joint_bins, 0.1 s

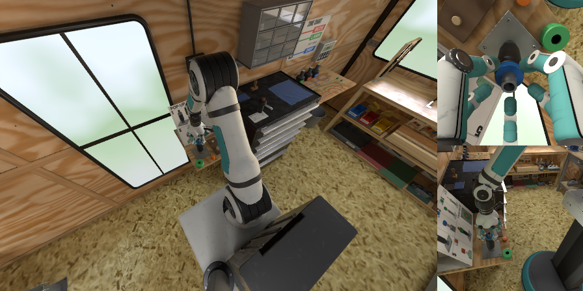R joints 8 34 110 0 36 -86, 554 -69 156, 0 0 -100, 21 98 0, 50, tips 0 -33 147, 30 -10 146, 19 26 147, -19 27 146, -32 -10 146. Torso joints 776. Camera 3 146 912, 48 -32 -82, -55 -83 0

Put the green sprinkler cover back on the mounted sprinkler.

126 121 134 128 128 123 114 128 125 128 130 127 128 129 129 128 127 130 128 125 127 128 128
